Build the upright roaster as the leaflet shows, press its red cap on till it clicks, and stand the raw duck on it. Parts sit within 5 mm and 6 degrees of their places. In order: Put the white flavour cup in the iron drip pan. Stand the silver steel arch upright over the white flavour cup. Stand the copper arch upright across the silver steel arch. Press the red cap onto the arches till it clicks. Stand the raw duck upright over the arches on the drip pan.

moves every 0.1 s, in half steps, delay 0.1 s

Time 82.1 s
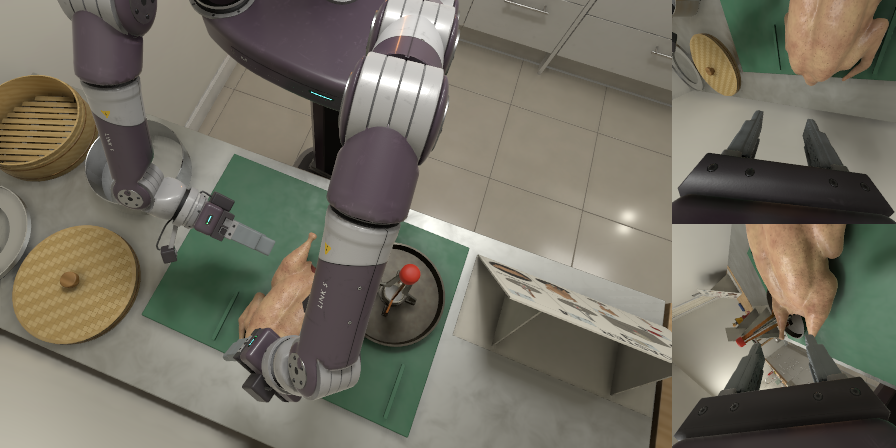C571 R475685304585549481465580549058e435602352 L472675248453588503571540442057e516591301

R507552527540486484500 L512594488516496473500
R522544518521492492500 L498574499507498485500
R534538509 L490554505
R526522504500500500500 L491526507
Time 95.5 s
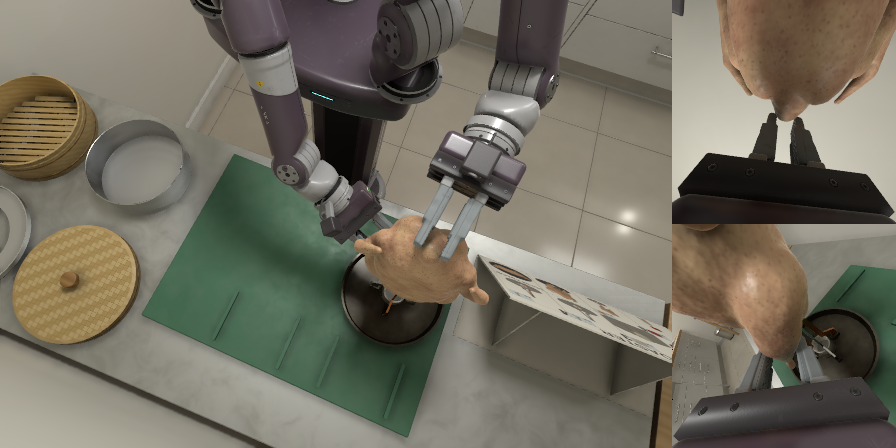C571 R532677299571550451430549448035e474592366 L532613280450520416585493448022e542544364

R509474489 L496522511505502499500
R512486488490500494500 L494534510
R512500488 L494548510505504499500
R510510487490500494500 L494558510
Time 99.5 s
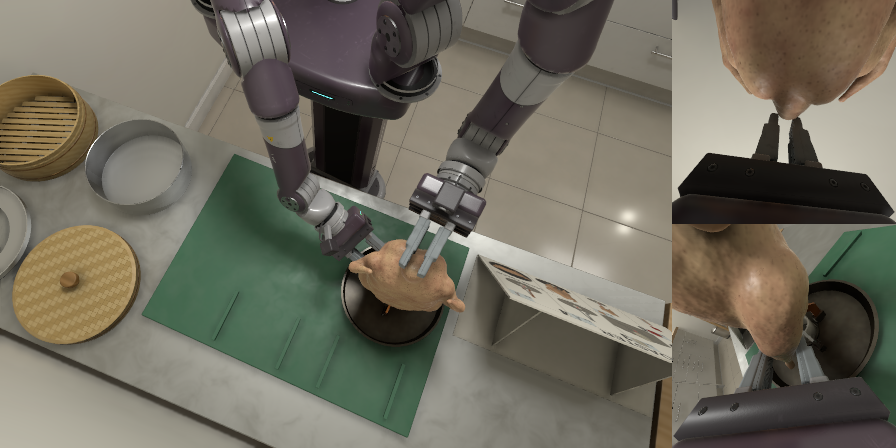C571 R532704298572548451431549446035e477616358 L532641280450515415585489448018e558564335

hold
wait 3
R498516499502502501514 L496502502507500500540
L496492502
R490508508 L500480504
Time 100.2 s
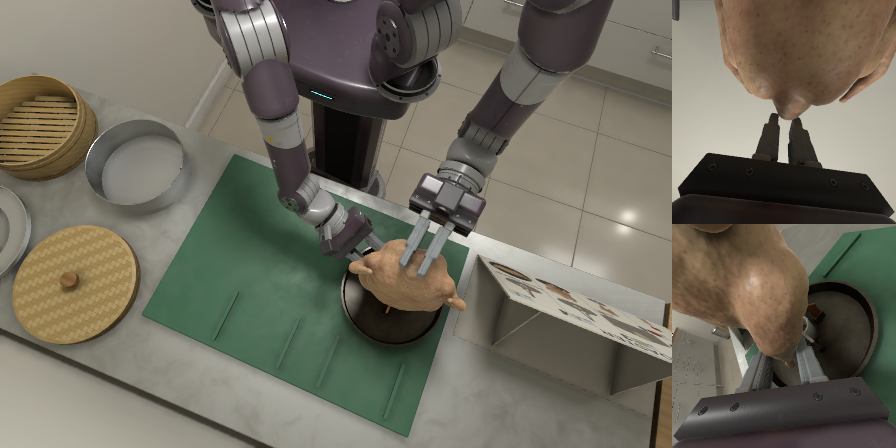C571 R532706298572549450431549447048e477618358 L532641281450517415585490448040e557563337

R483488513 L504468512
R476484521 L510460527
R472478523 L516454535e488466558
R468476525 L522454541e485470568
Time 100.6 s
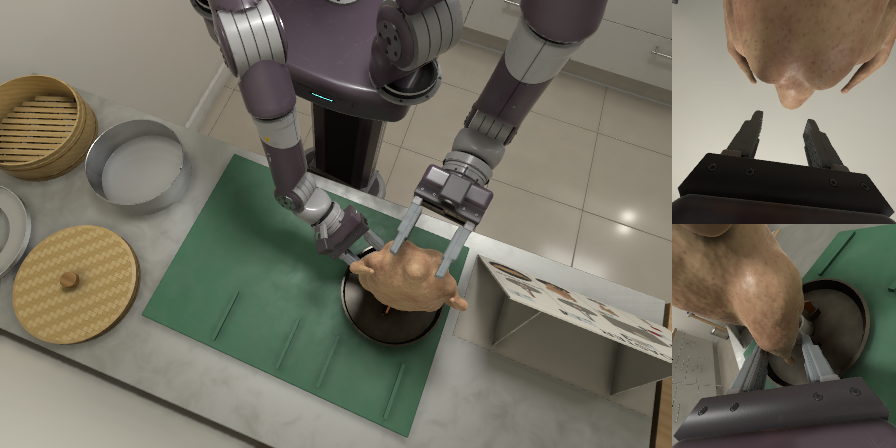C571 R528704300572549450430549447048e474613359 L533635284450518415585491448058e555556347

R466474526 L524456545
R459472529 L522462541
R455472532 L516470531
R459474529 L509482517
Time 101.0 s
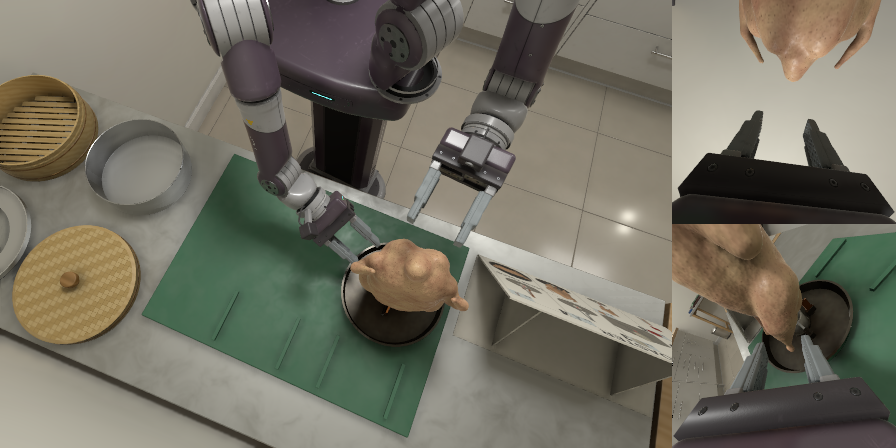C571 R520698306572549450430549447048e469606362 L539626292451518415585491448058e551550359

R471480522 L501492505
R484490511
hold
hold
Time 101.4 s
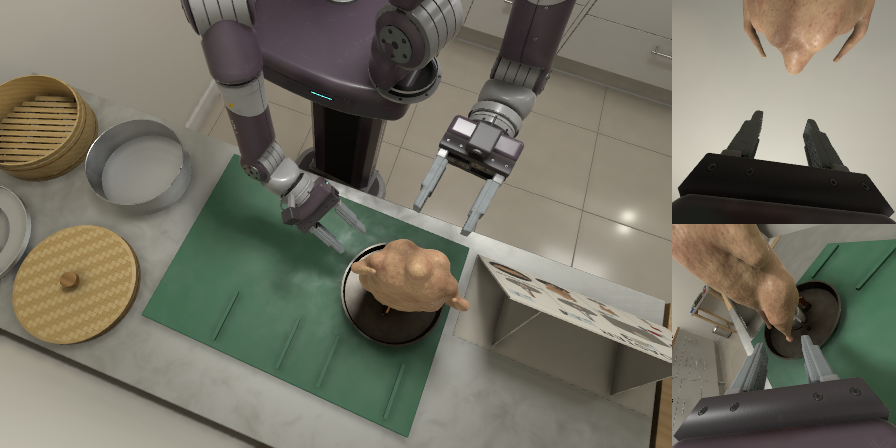C571 R515695309572549450430549447048e467602363 L539625293450518415585491448058e551550359

R498498503 L498498503
R498498503
hold
hold
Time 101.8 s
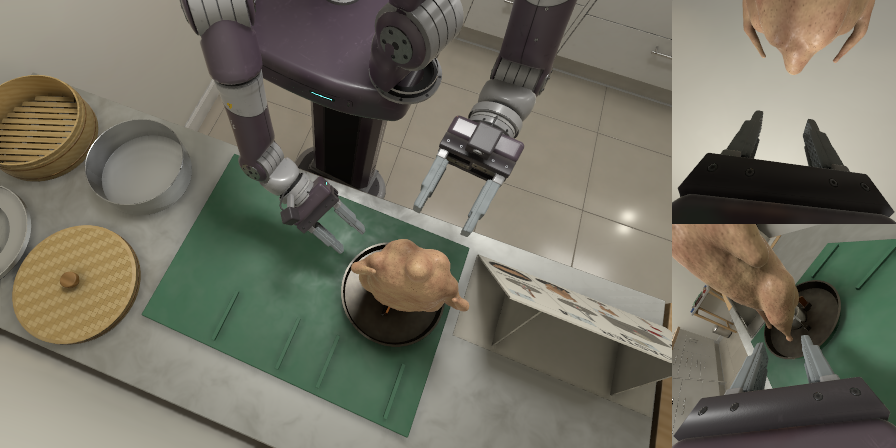C571 R515695309572549450430549447048e467602363 L539625293450518415585491448058e551550359

hold
hold
R497500501 L499500502
hold
R497498501 L497498501
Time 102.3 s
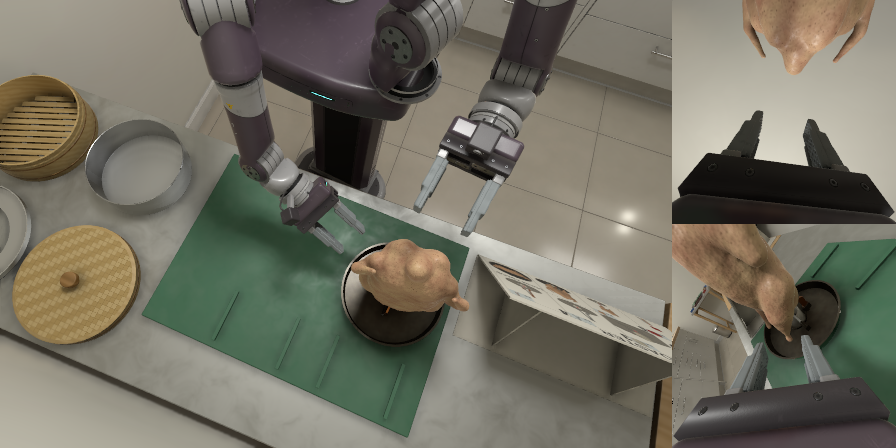C571 R515695309572549450430549447048e466603363 L539625293450518415585491448058e551550359

hold
hold
hold
hold
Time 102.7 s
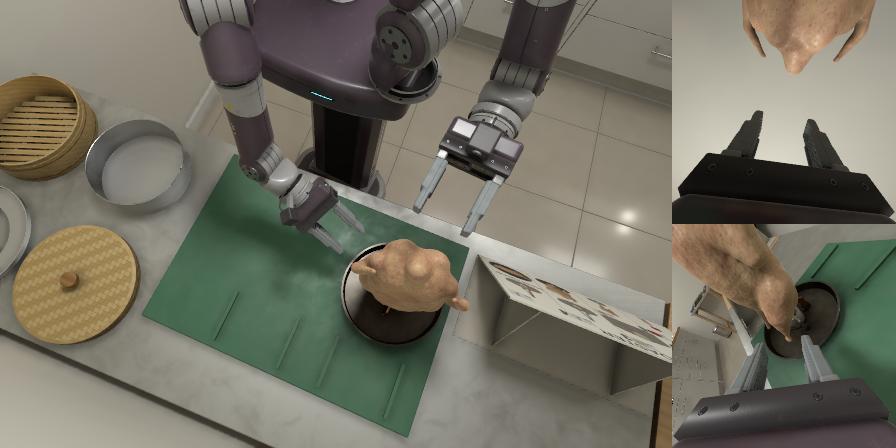C571 R515695309572549450430549447048e466602363 L539625293450518415585491448058e551550359

hold
hold
hold
hold
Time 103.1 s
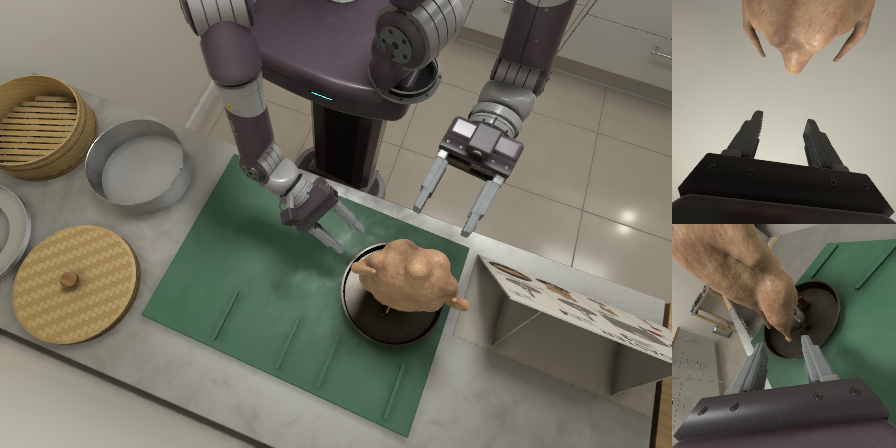C571 R515695309572549450430549447048e466602363 L539625293450518415585491448058e551550359

hold
hold
hold
hold
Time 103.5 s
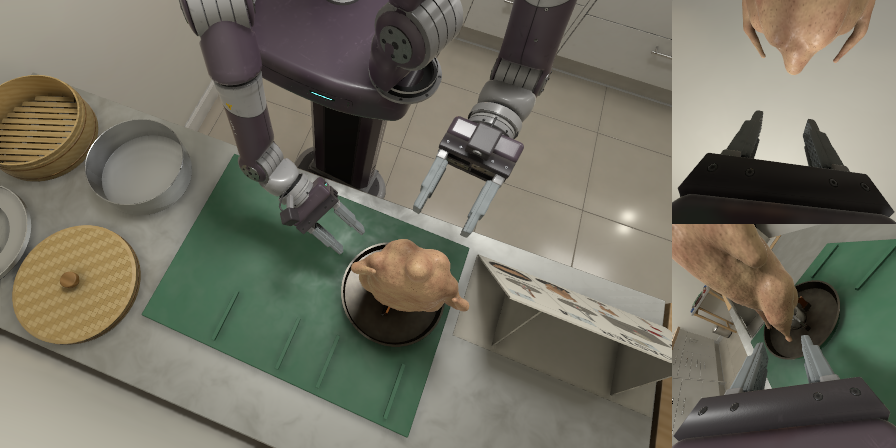C571 R515695309572549450430549447048e466602363 L539625293450518415585491448058e551550359

done
